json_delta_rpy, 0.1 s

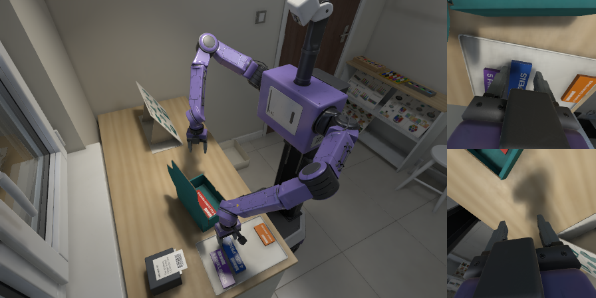R 442 -218 902, 0 0 -100, 81 -59 0, 64. L 534 213 781, 0 1 -100, -99 11 0, 57. Base. Camera 812 597 1746, -39 -61 -69, -85 52 2

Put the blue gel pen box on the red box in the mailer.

{"left": {"position": {"x": 0.3, "y": 0.1, "z": -5.4}}}
